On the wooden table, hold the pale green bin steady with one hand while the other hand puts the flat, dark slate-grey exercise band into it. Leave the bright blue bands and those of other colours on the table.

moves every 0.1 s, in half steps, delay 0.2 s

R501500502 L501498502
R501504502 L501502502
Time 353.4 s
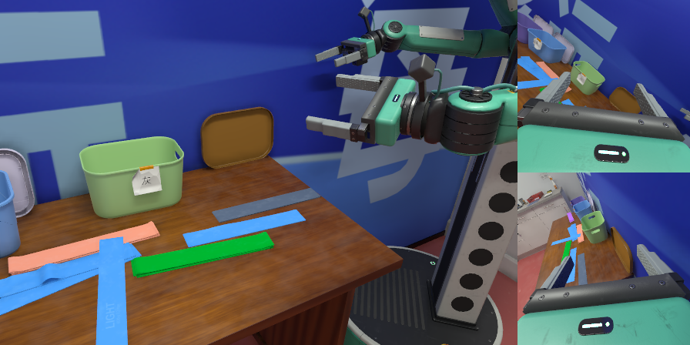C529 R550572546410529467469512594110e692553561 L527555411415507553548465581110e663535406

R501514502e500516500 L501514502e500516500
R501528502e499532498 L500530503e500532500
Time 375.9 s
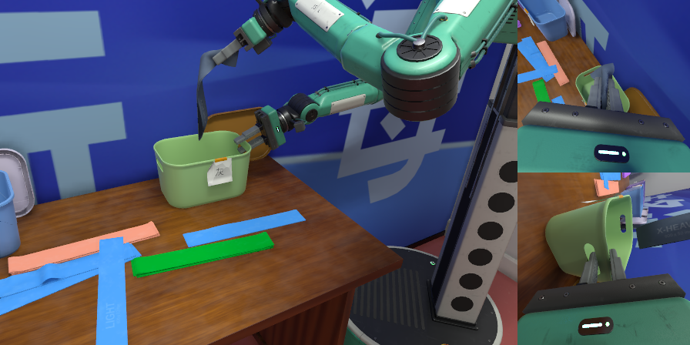C529 R490622502418538457466408482021e615588572 L478559484425564514519500598010e559540394

hold
hold
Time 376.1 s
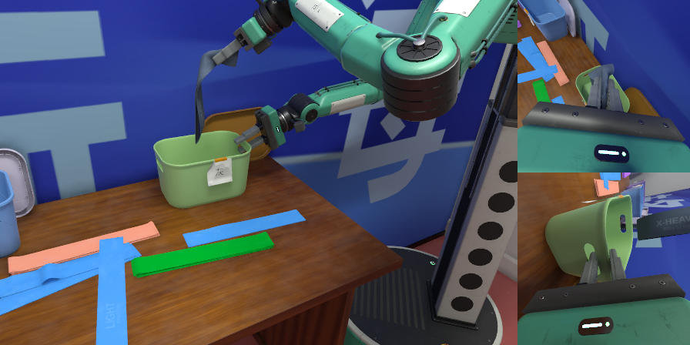C529 R490622502418538457466408482021e615588572 L478559484425564514519500598010e559540394

hold
hold
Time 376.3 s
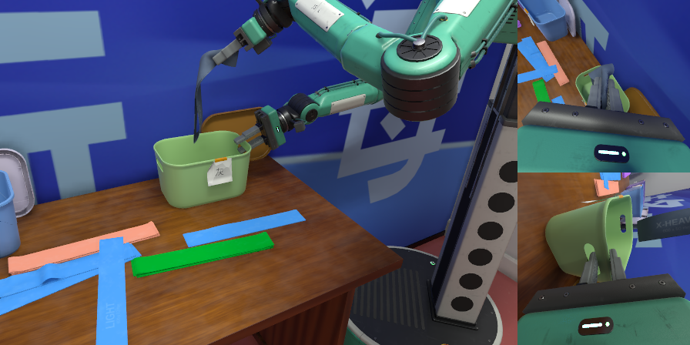C529 R490622502418538457466408482021e615588572 L478559484425564514519500598010e559540394

hold
hold
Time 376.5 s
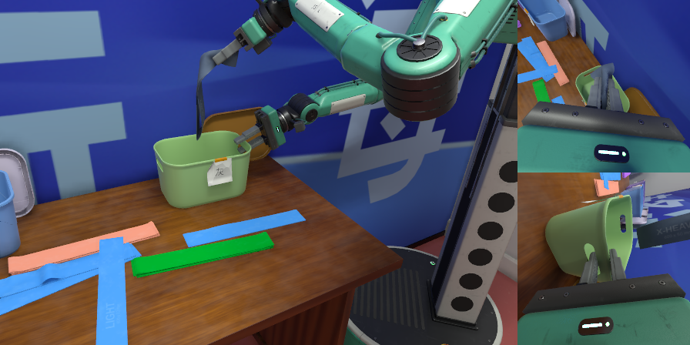C529 R490622502418538457466408482021e615588572 L478559484425564514519500598010e559540394

hold
hold
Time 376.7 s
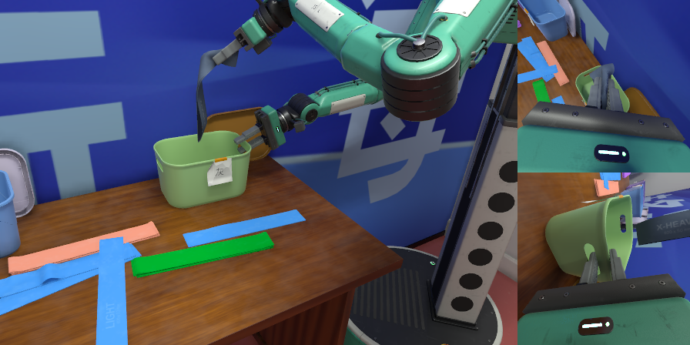C529 R490622502418538457466408482021e615588572 L478559484425564514519500598010e559540394

hold
hold
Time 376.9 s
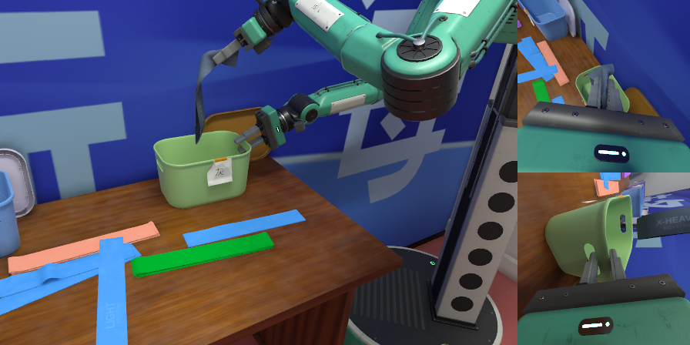C529 R490622502418538457466408482021e615588572 L478559484425564514519500598010e559540394

hold
hold
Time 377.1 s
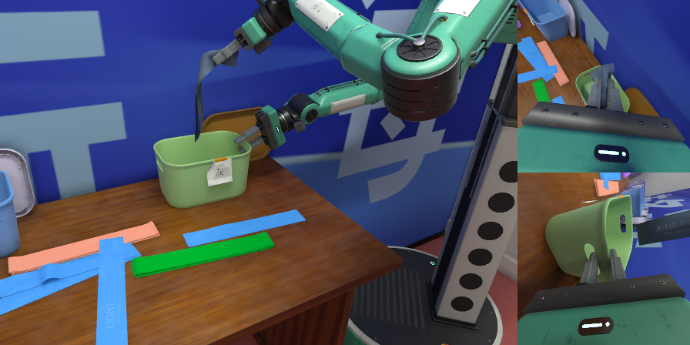C529 R490622502418538457466408482021e615588572 L478559484425564514519500598010e559540394

hold
hold
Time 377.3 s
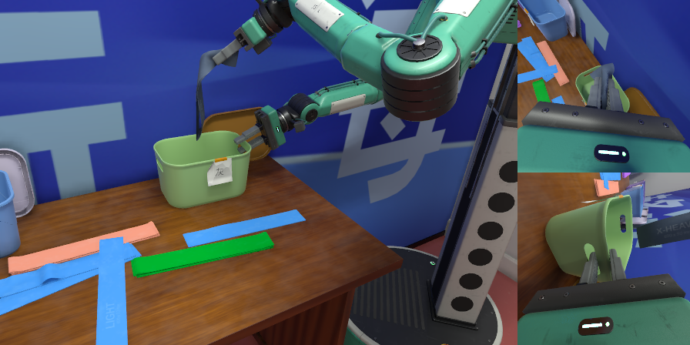C529 R490622502418538457466408482021e615588572 L478559484425564514519500598010e559540394

hold
hold
